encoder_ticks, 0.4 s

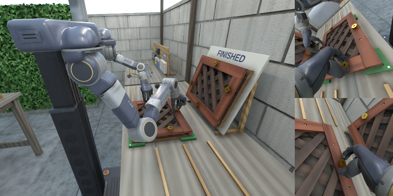R joints 7 35 -56 85 24 -68 8, 487 75 69, 1 0 -100, 73 69 1, 37, tips 14 21 124, 24 73 125, 6 73 125, -9 40 64, -22 40 57. L joints 93 77 -119 111 105 -51 -73, 305 255 68, 0 0 -100, -21 98 0, 19, tips 20 -30 124, 25 -63 126, 6 -64 125, -10 -40 63, -21 -39 56. Torso joints 633. Base. Camera 221 -696 536, 9 90 -43, 99 -12 -4
2123,2451,1416,3016,2323,1276,2144,37,14,21,124,24,73,125,6,73,125,-9,40,64,-22,40,57,3111,2927,700,3306,3237,1464,1218,19,20,-30,124,25,-63,126,6,-64,125,-10,-40,63,-21,-39,56,633,0,0,2048

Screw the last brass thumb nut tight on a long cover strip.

2127,2457,1417,3010,2347,1276,2116,37,15,20,124,24,74,125,7,73,125,-9,40,65,-21,39,59,2963,2924,752,3207,3304,1256,951,0,16,-63,110,21,-44,118,5,-47,117,-10,-41,59,-21,-40,53,632,0,0,2048
